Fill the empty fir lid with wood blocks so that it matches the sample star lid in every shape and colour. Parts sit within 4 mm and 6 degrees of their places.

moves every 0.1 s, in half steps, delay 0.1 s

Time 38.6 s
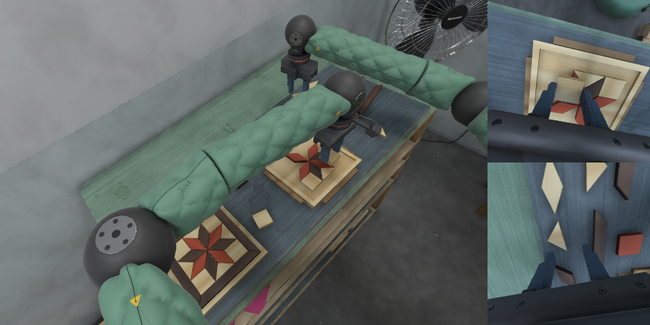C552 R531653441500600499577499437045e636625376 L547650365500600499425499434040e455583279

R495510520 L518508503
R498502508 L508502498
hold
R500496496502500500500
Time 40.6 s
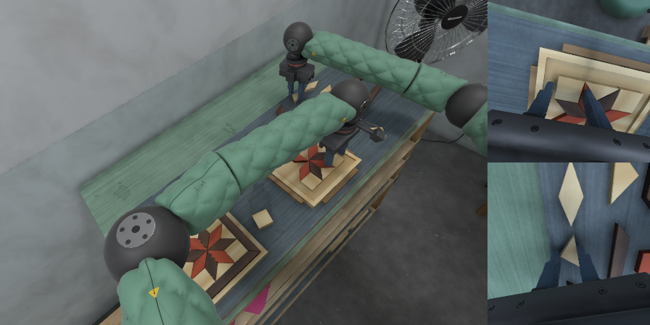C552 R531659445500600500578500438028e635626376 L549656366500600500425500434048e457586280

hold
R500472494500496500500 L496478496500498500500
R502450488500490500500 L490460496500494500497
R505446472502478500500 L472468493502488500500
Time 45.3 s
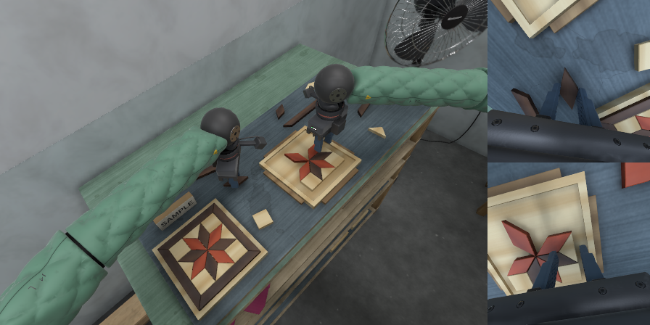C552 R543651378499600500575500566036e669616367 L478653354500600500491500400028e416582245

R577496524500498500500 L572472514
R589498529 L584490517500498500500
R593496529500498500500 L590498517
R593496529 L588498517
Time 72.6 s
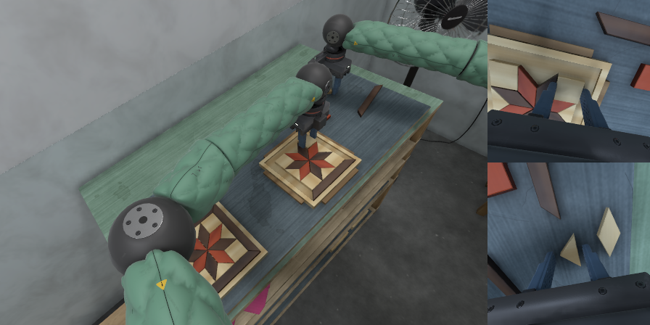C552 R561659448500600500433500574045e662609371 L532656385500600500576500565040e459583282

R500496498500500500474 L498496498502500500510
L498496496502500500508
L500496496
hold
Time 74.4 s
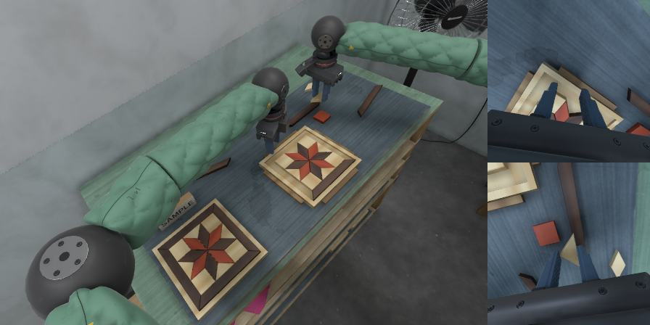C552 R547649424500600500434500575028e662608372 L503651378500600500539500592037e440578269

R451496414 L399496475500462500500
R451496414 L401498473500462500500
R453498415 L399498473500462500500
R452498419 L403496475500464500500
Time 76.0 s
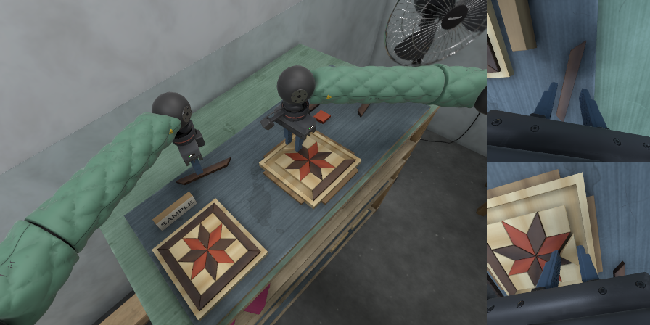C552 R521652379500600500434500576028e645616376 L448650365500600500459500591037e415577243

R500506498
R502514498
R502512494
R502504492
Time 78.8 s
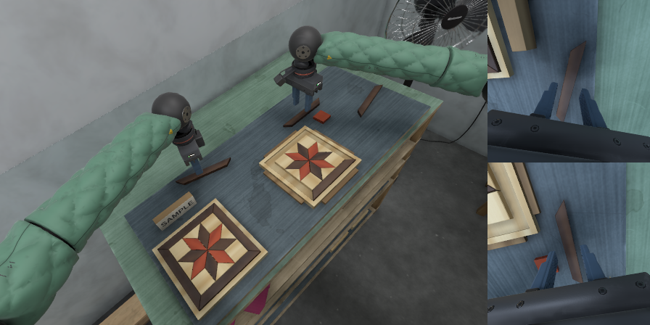C552 R532650419500600500434501575039e650612375 L448650365500600500460500591037e415576243

hold
R510520506
R518542513502500502500
R516538508
R506518502
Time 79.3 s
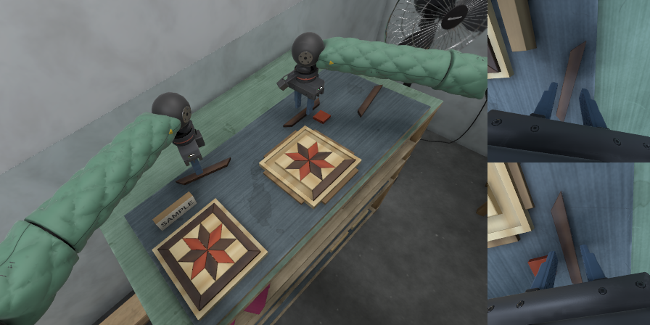C552 R535657422500600500434500575039e652613374 L448650365500600500459500591037e415577243

R500508498
R498502496
hold
R500496498500500500472
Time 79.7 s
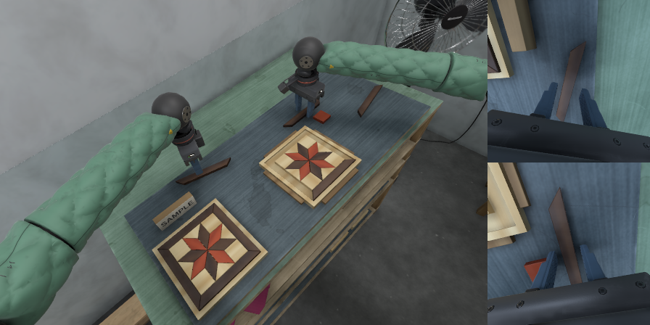C552 R535659421500600500434499575039e652614374 L448650365500600500459500591037e415576243

hold
hold
hold
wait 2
R498474494
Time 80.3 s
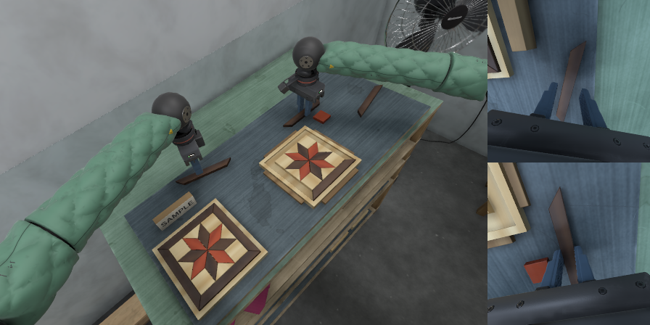C552 R535659422500600500434500575020e652614374 L448650365500600500460500591037e415577243

R494452486
R485444464
R474454439
R462474419
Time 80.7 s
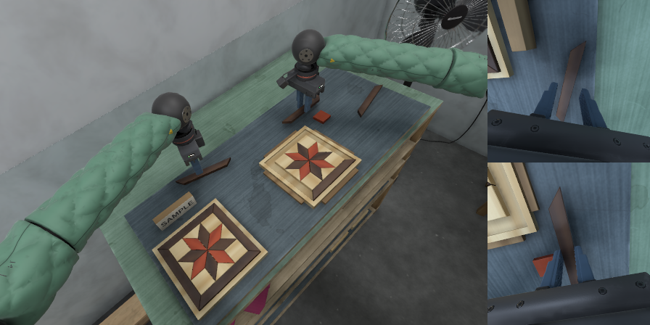C552 R533651418499600500434499575020e652612375 L448650365500600500459500591037e415576243

R455488407
R453496405
R455498405e460514509
R461506413
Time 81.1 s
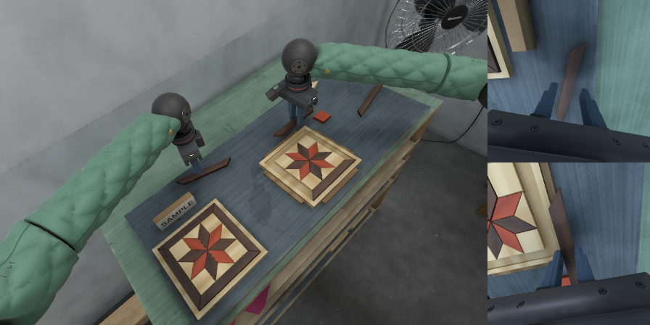C552 R523648396500600501434499575020e645614376 L448650365500600500459500591037e415577243

R468510431
R479512453
R491508478
R496504488
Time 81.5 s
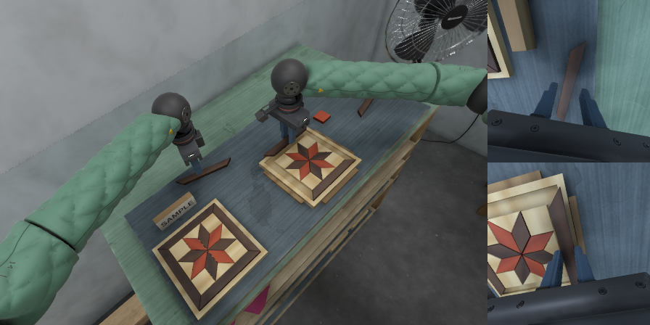C552 R517651384500600500434500575020e641617377 L448650365500600500460500591037e416577243

hold
hold
hold
R500504498 L512522504
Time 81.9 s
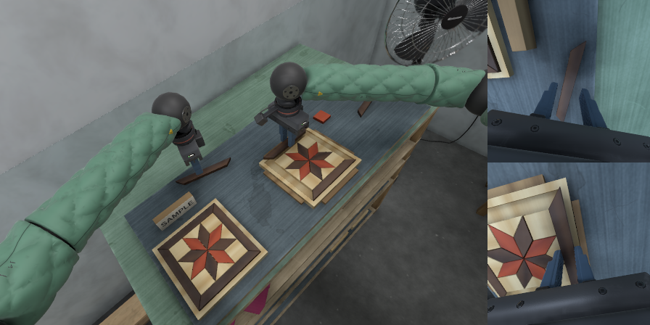C552 R517652383500600500434500575020e641617377 L448650365500600500459500591037e416577243

R500512498 L524544509
R502512496 L520540507
R504504494 L504520500
R502502494 L500508496
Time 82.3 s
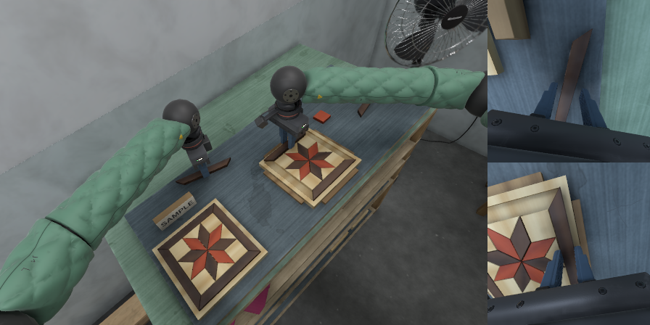C552 R517655383500600500434500575020e642618376 L451658367500600500459500591037e417580246

R500504494 L500502494
hold
hold
R500496500500500500510 L500496498500500500474
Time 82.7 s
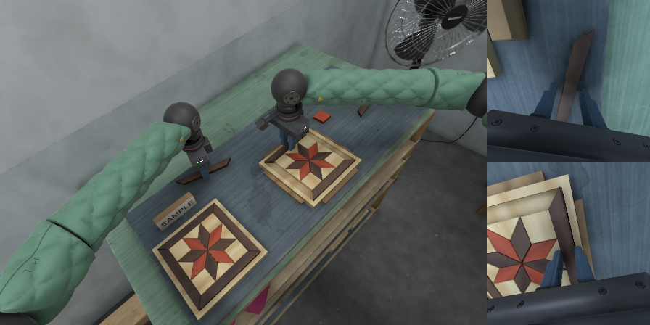C552 R517656383500600500434500575020e642618376 L451659367500600500459500591037e417581246

R500496498500500498508 L500496498
hold
hold
hold
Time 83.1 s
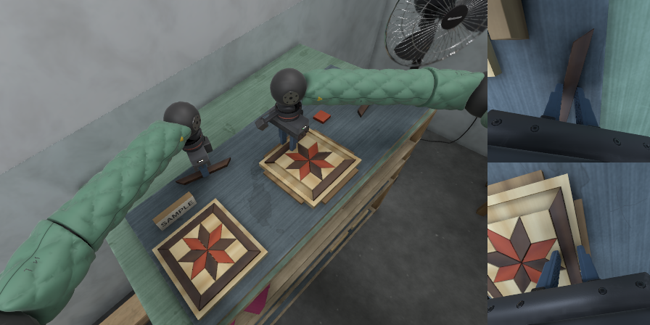C552 R517656383501600500434500575028e642618376 L451659367500600500460500591020e417581246

hold
R504478500 L504474498500504500500
R510460504500498500509 L514450500500508500500
R528468513500496502500 L536444501500518500500
R545488523500496500500 L562456504500530500500
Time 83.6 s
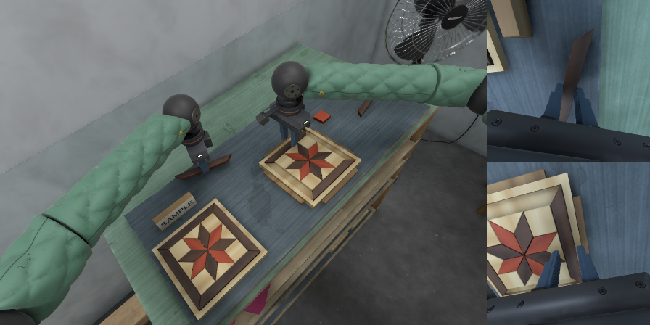C552 R520651384500600500433500574034e644616376 L455652367500600500466500594020e418577247

R565496538500496500500 L584472511500534500500
R573498542500494500500 L596488513500534500500
R575498544500494500500 L600498513500534500500
R575496542500494500500 L598498511500534500500
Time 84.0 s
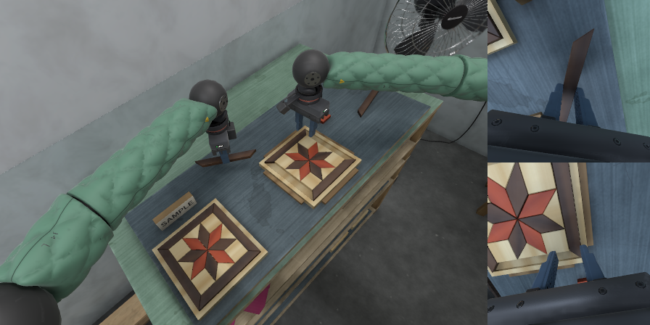C552 R535651394500600500430500571037e659611373 L475648371499600500492500600020e425576255

R577494542 L598498511500534500500
R575496542502496500500 L598496511500532498500
R575496544502494500500 L600496511500532498500
R577496544500494500500 L602496513502534500500e560504552
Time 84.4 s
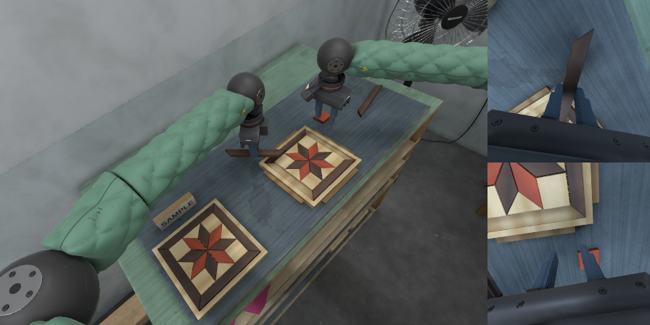C552 R552651404500600500427500569037e673605367 L497648374500600499518501598020e435577264

R577496544500496500500 L602496513502534500500e566506556
R575496544500496500500 L598496511500534500500
R575496544500496498500 L598498511500534500500
R577496542500494498500 L600496513502534500500
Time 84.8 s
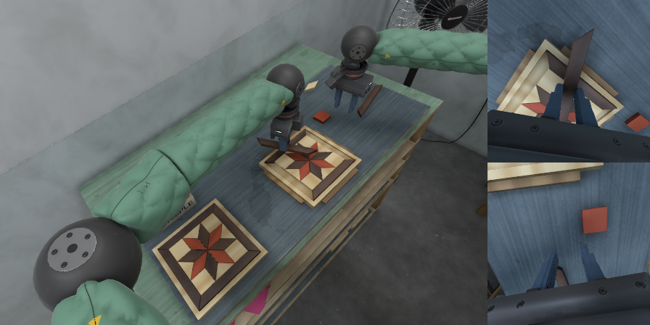C552 R567651413500600500425500566037e681600363 L517648377500600500540501592020e444576272

R577496544502494500500 L602496511502534498500
R573494542502496500500 L596498511500532500500
R565492536500496500500 L584504509500534500500
R551494528500496500500 L568512506500532500500
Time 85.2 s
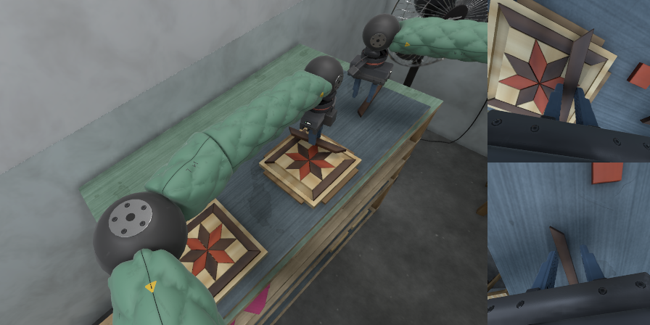C552 R585650424500600500422500563037e692594356 L540649381499600500565501576020e461578282

R533494519502496500500 L544514503502526498500
R516496508 L522510501502518498500
R506494500500498498500 L508502498
R502496498 L504498498500502500500
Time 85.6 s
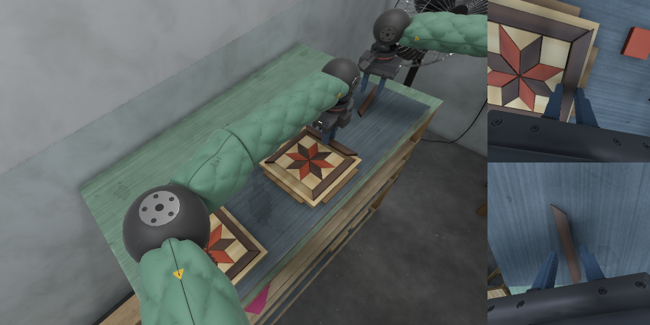C552 R590650428500600500421500561037e694592355 L547652382500600500575499566020e465580285

L500496498
R502496498
R502500498
R508520508 L500504496500500502500
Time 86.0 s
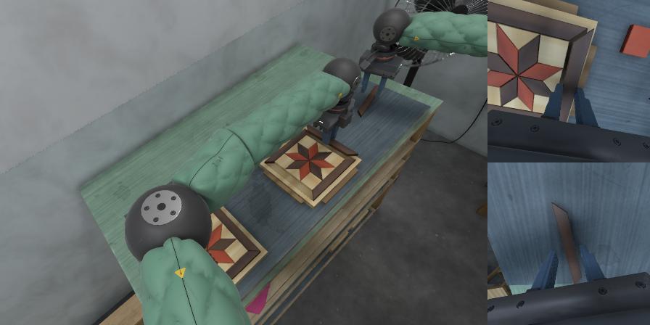C552 R590651428500600500421500561037e694592355 L547652382500600500575500566020e465580285

R514540516500502502500 L498512496
R512536512 L496512494
R504518502 L494504492
R500506496 L496502494
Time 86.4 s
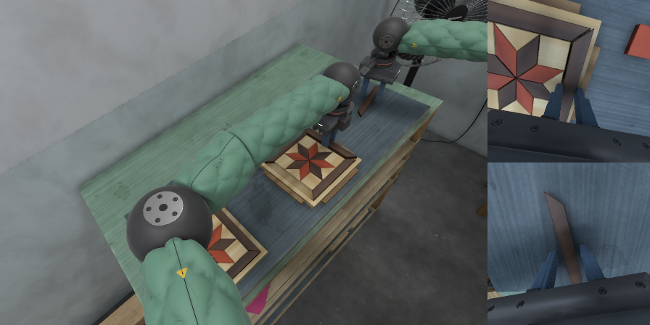C552 R592658431500600500421500562037e694593355 L547655381499600500575501566020e465581285

R500500496 L498504496
hold
hold
R500496498500500500474 L502496498500500500510
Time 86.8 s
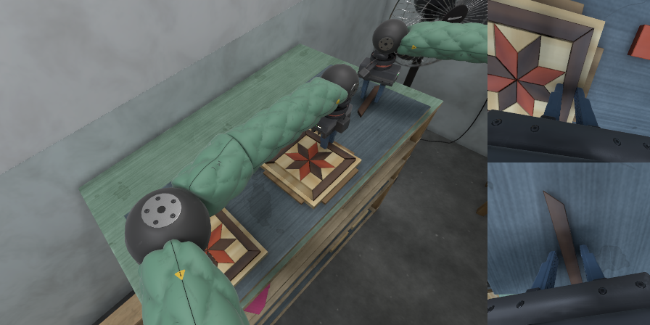C552 R592659430499600500421500562037e694593355 L546656381499600500575500566020e465582285

L500496496500500500508
R500496496 L500496496
hold
hold
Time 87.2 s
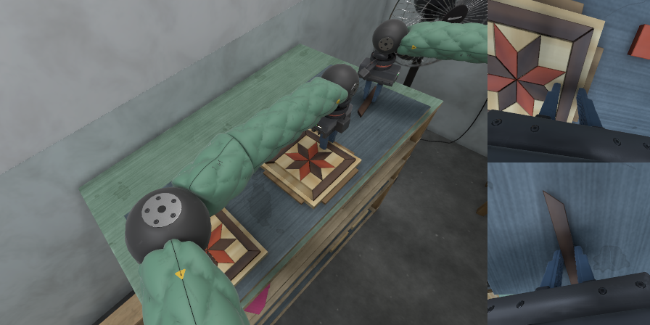C552 R592659430499600500421500562020e694593355 L546656381499600500575501566028e465582285

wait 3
R496472496502504500500 L498476496
R492450490502510500500 L494460492500500500540
R479444475500520500500 L481468479500500500540
R463456461500530500500 L467488469500500500540
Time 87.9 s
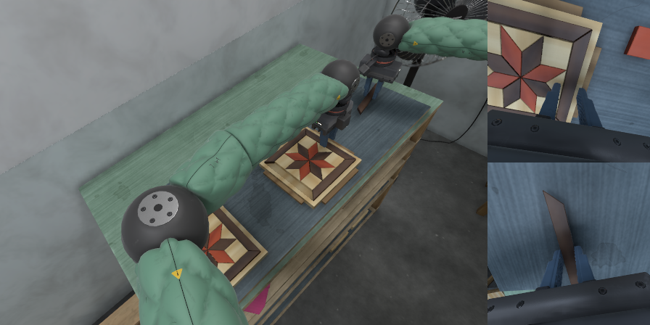C552 R591653429499600501425499566020e694592355 L545651380499600500575501566028e462579283

R447474450500536500500 L455498461500500500540
R440488442500536500500 L451498454500500500540
R440496438498536500500 L447492454500500500540
R440496436498536500500 L447486452
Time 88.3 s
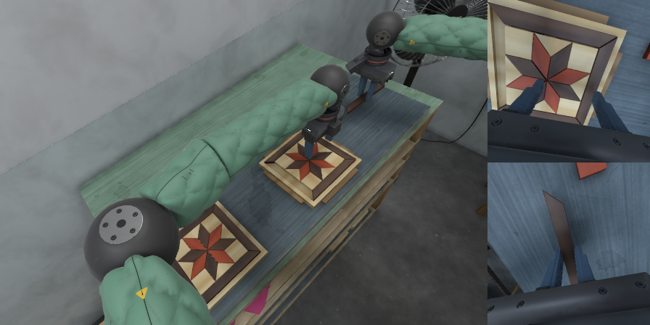C552 R579648418500600501445499584020e690595357 L535650371499600500575500566101e450577276

R440496436500536500500 L449480452
R440496438500534500500e461520525 L449476452
R440496438500536500500 L449476452
R440496438500536500500 L449476452
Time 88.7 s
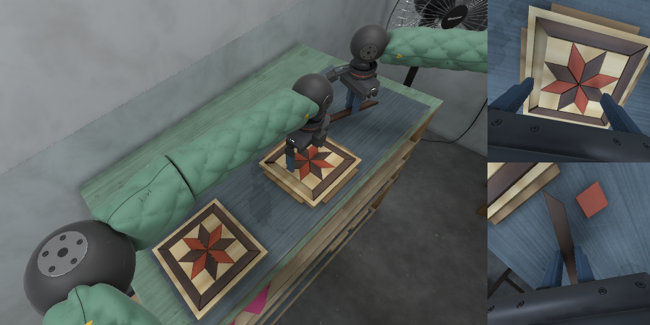C552 R566648405500600500470500595020e684599362 L524646361499600500575500566110e438574267

R440498436500536500500 L447474452
R440498438500534500500 L449476452
R440496438500536500500 L449476452
R440496440500536500500 L449476454
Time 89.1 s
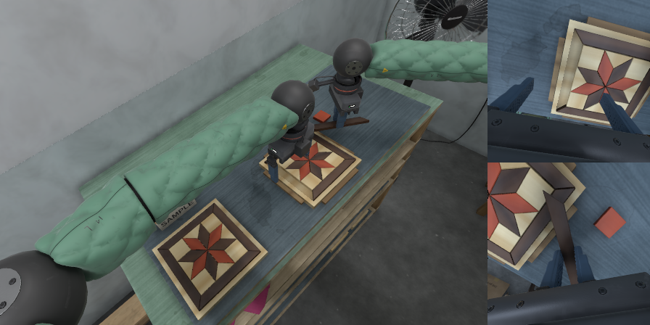C552 R553649391500600501497499600020e674604366 L513642351499600500575500566110e427571256

R438496438500536502500 L449476452
R440496438500536500500 L449476452
R440496436500536500500 L449476452
R440496438500534500500e435528522 L449476452
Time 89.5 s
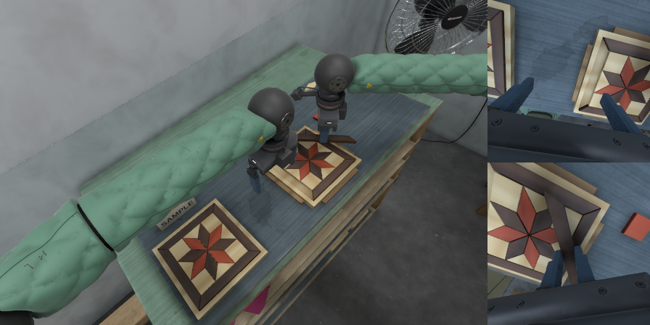C552 R539648378500600501525499597020e662611371 L501637341499600500575500566110e418569245

R438496436500536500500e431528522 L447476450
R438496438500536500500e425532520 L447476452
R440498438500536500500e423532518 L449476452
R442498440500536500500 L451476454
